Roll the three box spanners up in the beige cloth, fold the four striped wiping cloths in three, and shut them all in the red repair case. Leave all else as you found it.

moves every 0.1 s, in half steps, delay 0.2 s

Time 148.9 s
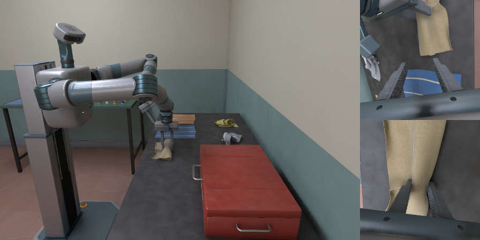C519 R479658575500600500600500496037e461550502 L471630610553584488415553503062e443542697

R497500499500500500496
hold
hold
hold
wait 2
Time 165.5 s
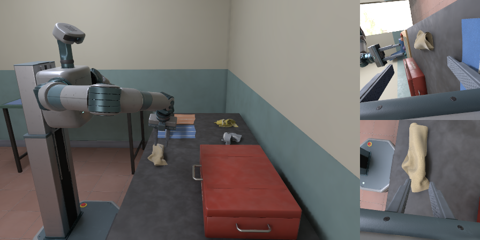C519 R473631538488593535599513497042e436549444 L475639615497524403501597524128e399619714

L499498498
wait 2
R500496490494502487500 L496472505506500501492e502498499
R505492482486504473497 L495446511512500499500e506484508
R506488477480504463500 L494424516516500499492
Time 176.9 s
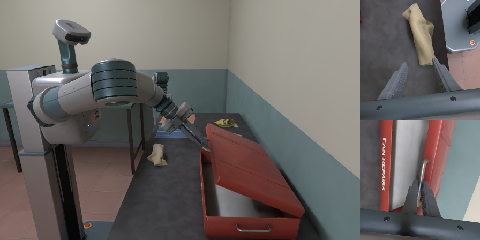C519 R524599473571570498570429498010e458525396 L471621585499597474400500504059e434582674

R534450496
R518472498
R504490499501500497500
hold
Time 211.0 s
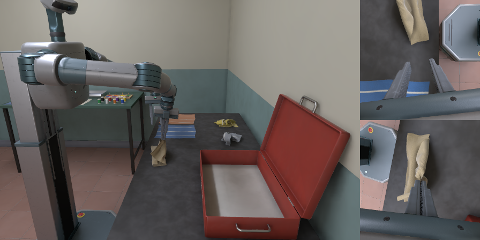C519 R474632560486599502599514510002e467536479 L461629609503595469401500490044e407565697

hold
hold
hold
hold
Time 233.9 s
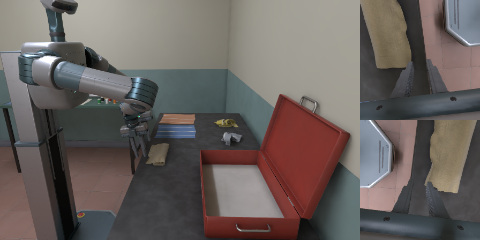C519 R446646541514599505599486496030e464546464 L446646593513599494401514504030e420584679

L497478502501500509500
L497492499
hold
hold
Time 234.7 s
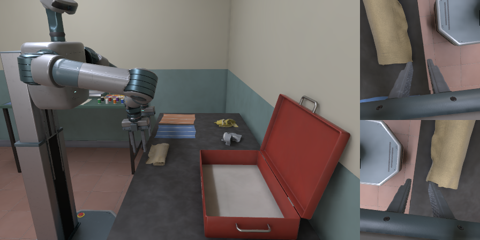C519 R448641540506600504600494496068e464539462 L449641593506600495400506504066e424581678

R576504494500500507500e499488496 L579502485503500508500
R572504495499500506500e501490502 L575504486502500506500
R557516495498500504500e502500506 L560516488
R541530496 L543530492
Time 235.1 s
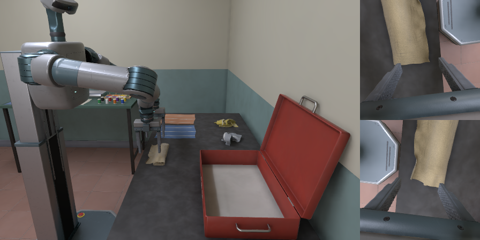C519 R461642539501600504600499496088e464537461 L463642591500600496400501504088e431580672

R529542497 L533542495
R523544499 L527544496
R514540500502500499500 L517540496
R507534500 L508534497
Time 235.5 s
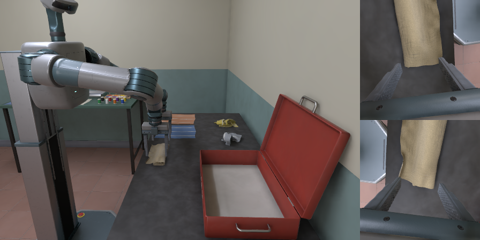C519 R468648539500600503600500496088e464541462 L471649590500600496400500504088e433582669

R501530497 L501530497
R499528498 L499528498
R499528498 L497528499
R497528499 L497526499
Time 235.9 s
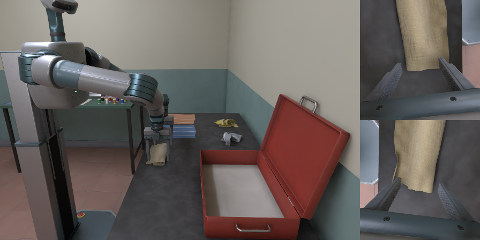C519 R469654539500600504600500496088e463545463 L472655590500600496400500504088e432584668

R497518499 L499518498
hold
hold
R499500498
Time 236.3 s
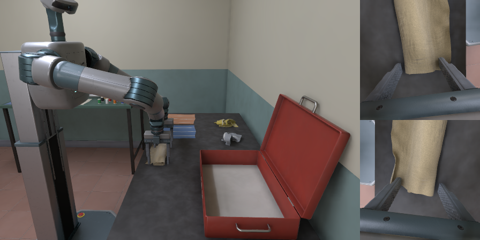C519 R469658539500600504600500496088e463548463 L472658590500600496400500504088e432586667

hold
hold
R497498499500500500490 L499500498500500500490
hold
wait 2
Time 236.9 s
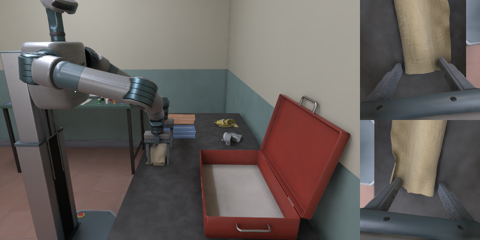C519 R469658539500600504600500496078e463548463 L472658590500600496400500504078e432586667

R499498498500500500490 L499498498501500497490
hold
R500498500
L497500499
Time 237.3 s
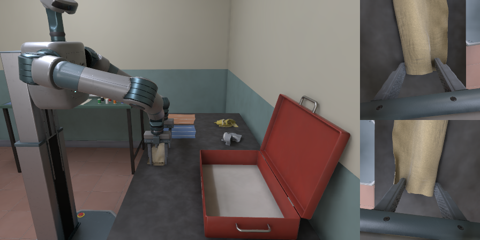C519 R469658539500600504600500496068e463548463 L472658590500600496400500504068e432586667

L497500499500500500500
hold
R497500499500500500490 L499500498500500500490
hold
hold
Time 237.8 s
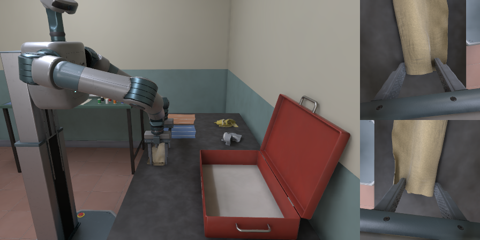C519 R469658539500600504600500496058e463548464 L472658590500600496400500504063e432586667

R497498499
R497498499500500500490 L499500498500500500490
hold
hold
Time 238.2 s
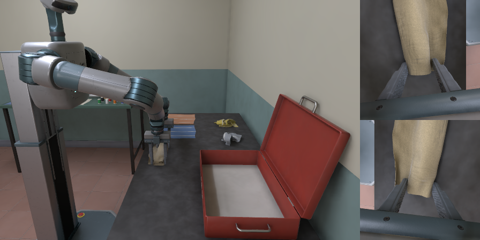C519 R469658539500600503600500496048e463548464 L472658590500600496400500504048e432586667

hold
R497498499500500500490 L499498498501500497490
hold
hold
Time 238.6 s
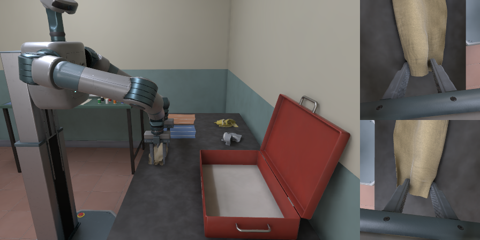C519 R469658539500600503600500496038e463548464 L472658590499600496400500504039e432586667

L496500498500500500500
hold
R500498500502500499490 L498500497500500500490
hold
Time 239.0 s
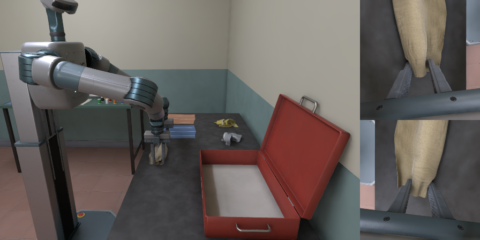C519 R469658539500600503600500496038e463548464 L472658590500600497400500504038e432586667

hold
hold
R497498499500500500490 L499500498500500500490
hold
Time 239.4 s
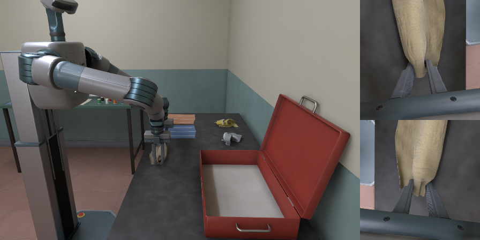C519 R469658540500600504600500496028e463548464 L472658589500600497400500504028e432586667

hold
hold
R497500499500500500491 L499500498499500498491
hold
R497500499500500500494 L498500497500500500494
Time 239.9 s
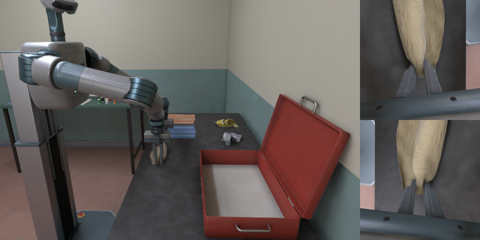C519 R469658540500600504600500496012e463548464 L472658589500600497400500504011e432586667

R497498499500500500494 L498500497500500500494
R498498501500500500495 L498500497500500500495
R498498501500500500495 L498500497500500500495
R500498500500500500495
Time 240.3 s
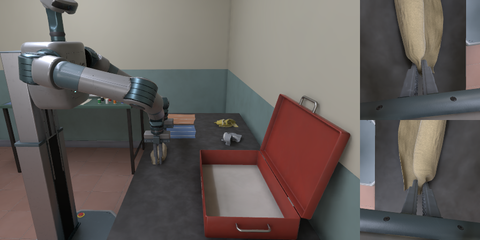C519 R469658540500600504600500496010e463548464 L472658589500600497400500504009e432586666

R499498498
hold
hold
hold
hold
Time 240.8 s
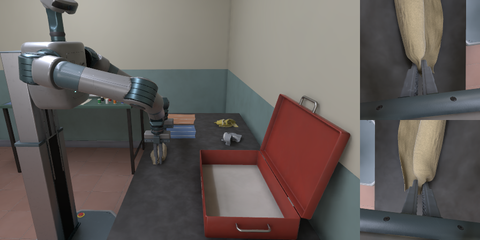C519 R469658540500600504600500496010e463548464 L472658589500600497400500504009e432586666

R500492500 L501492497
R502486499 L501486497
R503480501 L503480498
R504478499 L505478497
R509474499501500497500 L509472496501500497500
R513468498499500496500e504472499 L514468495499500496500
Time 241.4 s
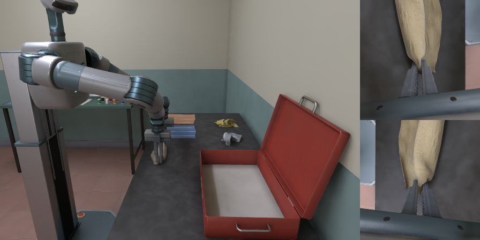C519 R470656540500600504600500496010e463546464 L472656589500600497400500504008e433585666

R516464499500500493500 L518464498498500494500
R516466499 L518464498498500494500
R512476499 L512474499
R506486498
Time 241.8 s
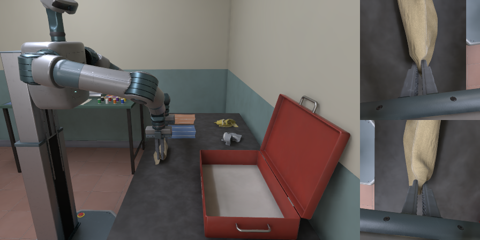C519 R473650540503600504600497496010e464542463 L475651589503600496400503504008e434583667

hold
hold
hold
hold
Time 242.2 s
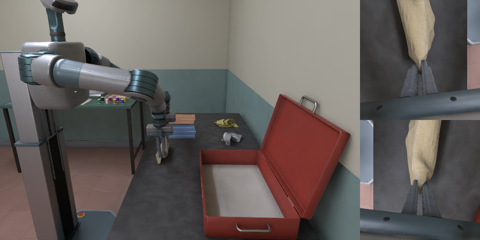C519 R474649540503600504600497496010e464541463 L476649589503600496400504504008e435582667

R506480498499500496500 L506480498501500497500
R515464497500500493500 L515464497501500494500
R524450496500500493500 L524448496500500493500
R527448496500500493500 L525446498500500493500
